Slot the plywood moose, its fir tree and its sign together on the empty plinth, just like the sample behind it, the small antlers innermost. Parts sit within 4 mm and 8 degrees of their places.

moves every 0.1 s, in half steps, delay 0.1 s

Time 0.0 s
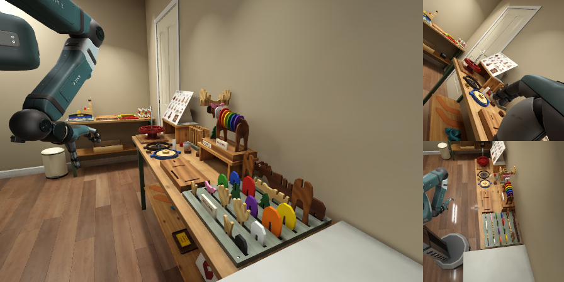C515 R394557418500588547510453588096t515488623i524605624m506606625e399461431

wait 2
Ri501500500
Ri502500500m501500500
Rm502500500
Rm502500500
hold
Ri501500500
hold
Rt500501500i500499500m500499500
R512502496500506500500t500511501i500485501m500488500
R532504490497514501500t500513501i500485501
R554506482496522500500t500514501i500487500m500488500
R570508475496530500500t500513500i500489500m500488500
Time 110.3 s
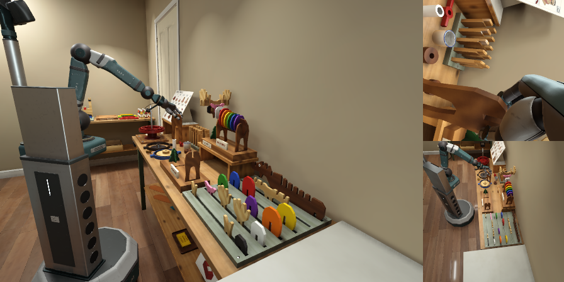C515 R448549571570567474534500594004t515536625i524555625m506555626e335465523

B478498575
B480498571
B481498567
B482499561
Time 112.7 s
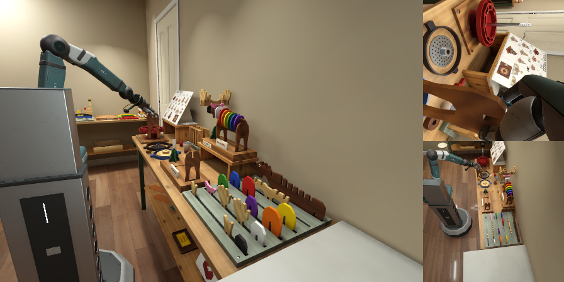C515 R415549570574567511485500599004t515536625i524555625m506555626e340465472

B437500503
B435500504
B433501504
B430501504
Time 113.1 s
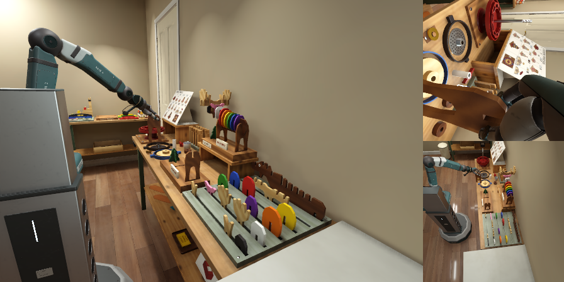C515 R424549545574567512484500599004t515536625i524555625m506555626e350465445

B428500506
B427500508
B428500507
B427500507
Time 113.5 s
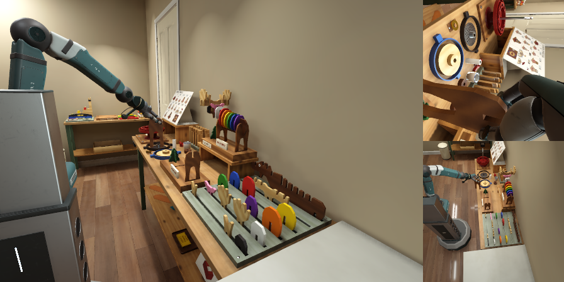C515 R434549517573567513482500598004t515536625i524555625m506555626e362465416

B427500507
B428500507
B429500508
B431500508
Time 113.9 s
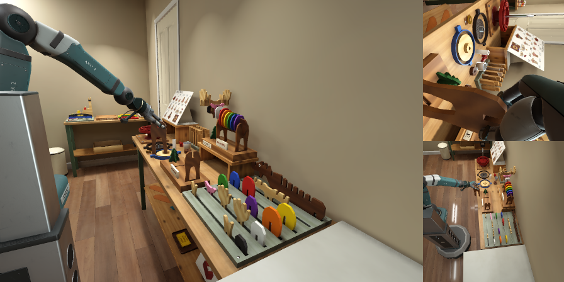C515 R444549489573567515480500598004t515536625i524555625m506555626e375465387

B433500507
B436500507
B439500506
B442500506
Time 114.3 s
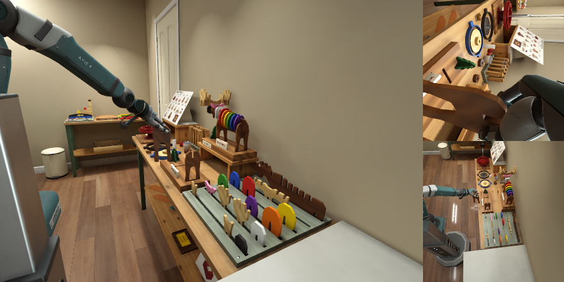C515 R454549464573567516478500598004t515536625i524555625m506555626e386465361

B445500506
B450500506
B455500505
B459500504
